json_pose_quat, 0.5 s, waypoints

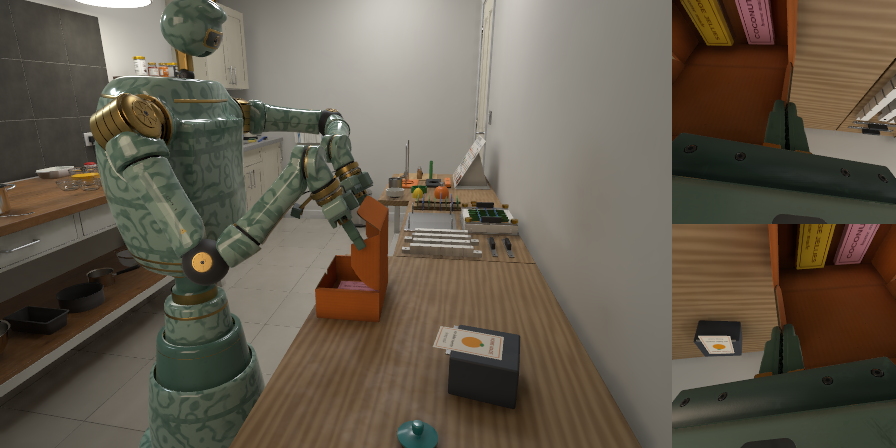R 502 -115 193, 49 12 -86, -22 98 1, 2. L 498 110 193, 49 -13 -87, 24 97 -1, 2. Base. Camera 651 -992 500, -22 94 -28, 98 22 -3
{"right": {"position": [0.502, -0.115, 0.193], "rotation": [0.258, -0.107, 0.960, 0.032], "gripper": 0.002}, "left": {"position": [0.498, 0.110, 0.193], "rotation": [0.257, 0.116, 0.959, -0.034], "gripper": 0.002}, "base": [0.000, 0.000, 0.000]}

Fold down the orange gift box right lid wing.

{"right": {"position": [0.492, -0.098, 0.187], "rotation": [0.297, 0.077, 0.952, -0.008], "gripper": 0.000}, "left": {"position": [0.488, 0.094, 0.187], "rotation": [0.298, -0.068, 0.952, 0.007], "gripper": 0.000}}
